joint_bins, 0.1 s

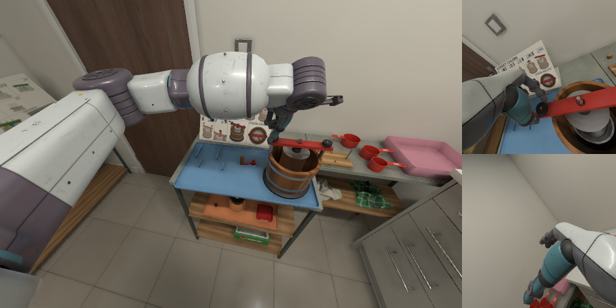R joints 15 37 70 137 57 -62 73, 458 -625 472, 94 29 -19, 34 -89 30, 119, tips 21 -14 152, 30 130 154, 6 130 155. L joints 118 21 -85 108 54 -104 98, 711 -62 246, 1 4 -100, -95 -31 -2, 6, tips 3 -39 153, 42 -75 154, 9 -56 87. Torso joints 427. Base. Head 10 43. Camera 222 14 585, 72 12 -68, 17 -99 0

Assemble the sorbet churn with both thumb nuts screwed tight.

128 128 128 128 128 128 128 255 128 128 128 128 128 128 128 128 128 128 128 128 128 128 128 128 41 133 129 128 123 127 128 128 128 128 128 128 128 128 128 128
